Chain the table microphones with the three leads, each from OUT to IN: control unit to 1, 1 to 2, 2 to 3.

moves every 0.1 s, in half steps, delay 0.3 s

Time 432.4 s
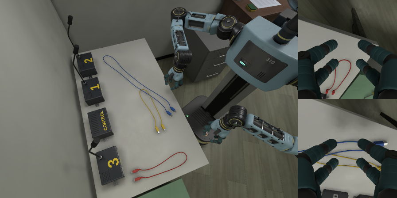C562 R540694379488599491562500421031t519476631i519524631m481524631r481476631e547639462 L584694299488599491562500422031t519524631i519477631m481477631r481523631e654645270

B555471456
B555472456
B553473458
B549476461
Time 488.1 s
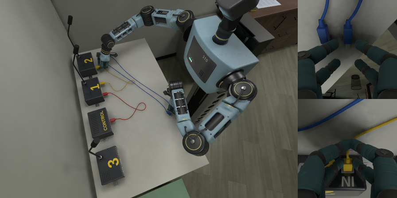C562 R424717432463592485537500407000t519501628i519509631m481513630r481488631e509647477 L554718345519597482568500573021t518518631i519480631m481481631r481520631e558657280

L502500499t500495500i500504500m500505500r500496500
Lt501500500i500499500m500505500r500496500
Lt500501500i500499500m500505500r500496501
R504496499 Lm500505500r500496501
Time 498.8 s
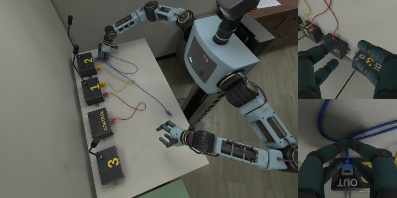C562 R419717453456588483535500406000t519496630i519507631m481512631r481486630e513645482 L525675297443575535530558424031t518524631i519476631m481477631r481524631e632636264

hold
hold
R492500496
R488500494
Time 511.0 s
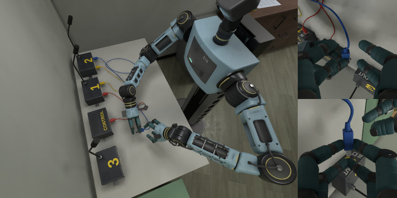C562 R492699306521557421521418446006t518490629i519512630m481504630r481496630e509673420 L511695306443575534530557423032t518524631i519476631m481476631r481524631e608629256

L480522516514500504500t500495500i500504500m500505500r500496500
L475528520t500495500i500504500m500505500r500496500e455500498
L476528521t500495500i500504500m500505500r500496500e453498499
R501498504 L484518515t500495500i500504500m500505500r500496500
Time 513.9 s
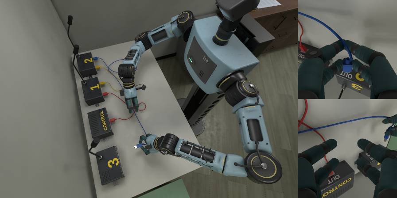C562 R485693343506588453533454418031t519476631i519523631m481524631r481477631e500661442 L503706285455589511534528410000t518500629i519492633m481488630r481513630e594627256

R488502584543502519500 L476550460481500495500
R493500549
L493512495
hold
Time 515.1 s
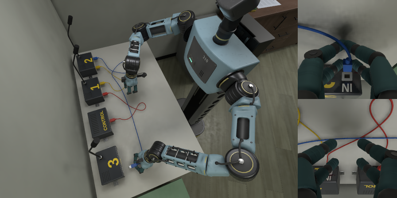C562 R480695369486599495536500407031t519477631i519523631m481524631r481477631e497654447 L495718266464592487535501406000t518500629i519492633m481488630r481513630e580629259

L475498491
hold
hold
hold
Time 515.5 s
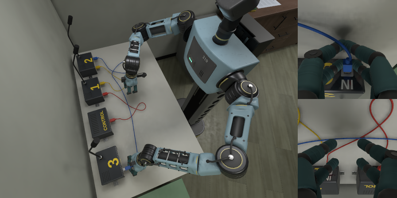C562 R480695369486599495536500407031t519477631i519523631m481524631r481477631e497654447 L488717263465593487536501407000t518500629i519492633m481488630r481513630e575630262

L494498499
L494498499
L492498499
L488498497
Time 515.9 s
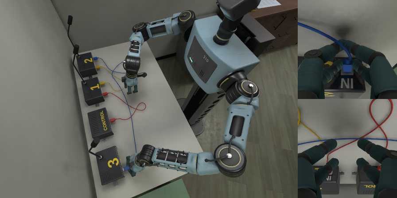C562 R481694369486599495536500407031t519477631i519523631m481524631r481477631e497654447 L488717263465593487536501407000t518500629i519492633m481488630r481513630e574631262

L483498495t500464465i500550436m500549447r500451449
L482498494t500468471i500548446m500546456r500454458
L481498495t500472476i500544456m500542465r500458467
Lt501476482i500540466m500537474r500464475
Lt501466468i500549442m500548452r500452454
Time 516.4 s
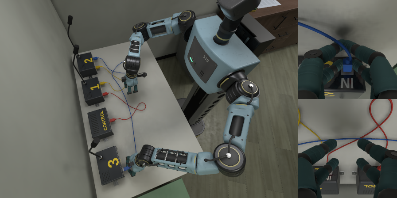C562 R481694369486599495536500407031t519477631i519523631m481524631r481477631e497654447 L487717263465593487536501407000t518500629i519492633m481488630r481513630e573631262

Lt501463463i500550434m500550444r500450446
Lt500463463i500550433
Lt500466470i500550442m500548452r500453454
Lt500464465i500551433m500549444r500451446
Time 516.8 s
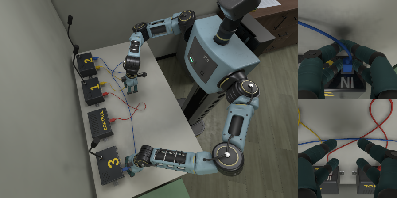C562 R481694369486599495536500407031t519477631i519523631m481524631r481477631e497654447 L486717262465593487536501407000t519500629i519492632m481488630r481513630e573631262

Li500552433
L490498497
L496498498
L501498502
L502498503
L504498502
hold
L502498503
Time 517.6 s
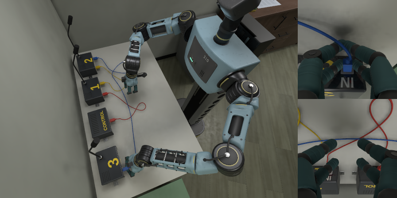C562 R480695369486599495536500407031t519477631i519523631m481524631r481477631e497654447 L486717263465593487536501407000t519499628i519492632m481488630r481513630e573631262

hold
hold
L501498502t500468472i500550443m500547452r500453454
Lt500490491i500532474m500528481r500472482
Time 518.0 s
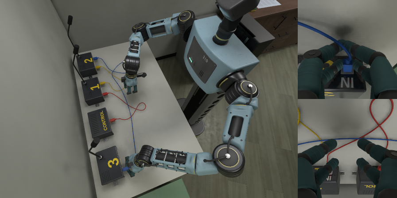C562 R480695369486599495536500407031t519477631i519523631m481524631r481477631e497654447 L486717263464593487536501407000t519499628i519492632m481488630r481513630e574631262

Lt500520502i500497496m500490500r500509500
L501496502t500537503i500470499m500474501r500524501
L501492502m500471500r500528501e494490502
L501482502t500521501m500479501r500521501e496488501
L501458502m500492500r500508500
L502434503m500499500r500501500
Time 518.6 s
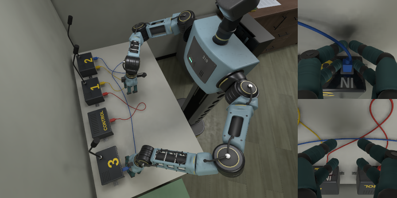C562 R480695369486599495536500407031t519477631i519523631m481524631r481477631e497654447 L486717262464593487536501407029t518525631i519480631m481474631r481526631e574630262

L513408507m500501500r500499500
L533396512
L568400525
L600412536e601474476
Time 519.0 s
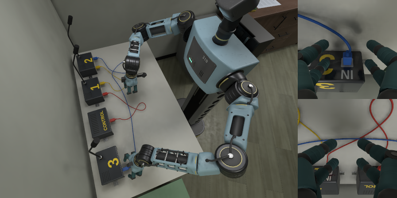C562 R480695369486599495536500407031t519477631i519523631m481524631r481477631e497654447 L486710263464592487536501407059t518538631i519463631m481461631r481539631e576626261

L609430541500500500500
L598448537
L565468527
hold
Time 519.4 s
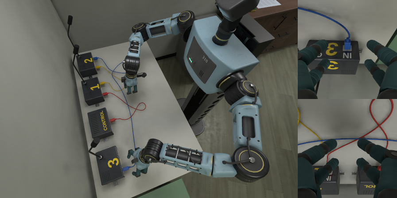C562 R480695369486599495536500407031t519477631i519523631m481524631r481477631e497654447 L497695266464592487536501407059t518538631i519462631m481461631r481539631e591622257

L513496507
hold
hold
hold
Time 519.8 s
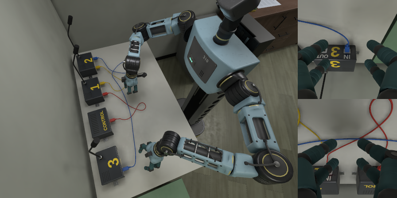C562 R480695369486599495536500407031t519477631i519523631m481524631r481477631e497654447 L507690270464592487536501407059t518538631i519462631m481461631r481539631e599622256

hold
L501498502
hold
hold
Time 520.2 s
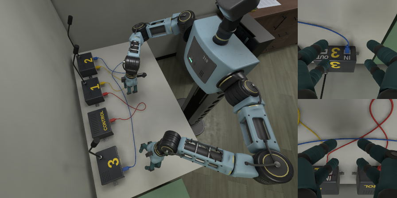C562 R480695369486599495536500407031t519477631i519523631m481524631r481477631e497654447 L507690270464592487536501407059t518538631i519462631m481461631r481539631e599623256

hold
hold
hold
hold
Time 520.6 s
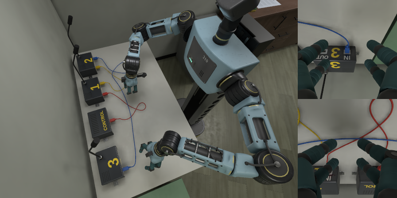C562 R480695369486599495536500407031t519477631i519523631m481524631r481477631e497654447 L507690270464592487536501407059t518538631i519462631m481461631r481539631e599623256

hold
hold
hold
hold
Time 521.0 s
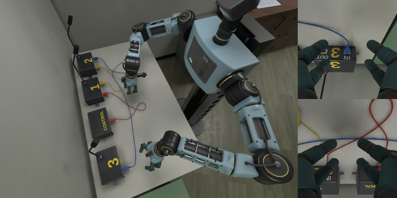C562 R480695369486599495536500407031t519477631i519523631m481524631r481477631e497654447 L507690270464592487536501407059t518538631i519462631m481461631r481539631e599623256

done
